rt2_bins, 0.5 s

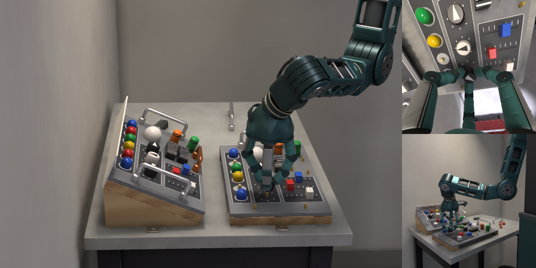R 241 299 927, 0 -1 -100, -96 29 0, 20, tips 0 -17 151, 16 9 152, -16 9 152. Base. Camera -84 1463 1546, 34 -85 -40, -93 -38 1

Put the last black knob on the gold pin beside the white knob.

0 128 128 125 132 131 133 246 128 128 128 128 128 128 128 128 128 128 128 128
